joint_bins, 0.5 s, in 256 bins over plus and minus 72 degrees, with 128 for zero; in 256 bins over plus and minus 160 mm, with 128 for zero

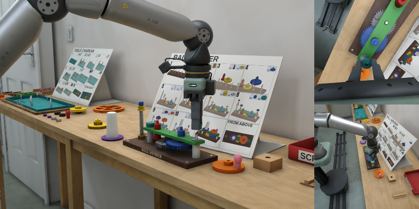R joints 47 41 30 73 -20 71 -144, 572 -301 102, 0 0 -100, 80 60 0, 25. Torso joints 391. Base. Camera -102 -1028 328, 59 79 -17, 80 -60 -1

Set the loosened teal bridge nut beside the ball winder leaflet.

111 131 109 121 140 128 212 29 128 128 128 128
